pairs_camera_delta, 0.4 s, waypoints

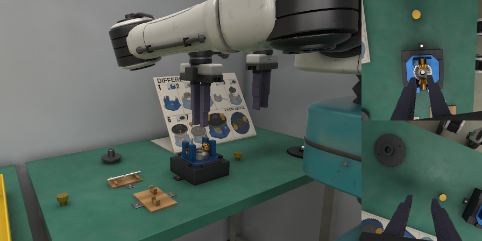R 268 -53 960, 1 97 23, -70 17 -69, 40. L 56 3 831, 1 97 23, 63 17 -76, 23. Base. Camera 351, -1 -97 -23

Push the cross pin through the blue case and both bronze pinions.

R: position x=+0 y=+0 z=+0 rotation rx=+0.4 ry=+33.6 rz=+7.8 | L: position x=-26 y=+0 z=-9 rotation rx=-0.1 ry=-15.9 rz=-4.0 grip=-1 | base forward=+0 left=+0 turn_left=+0.0
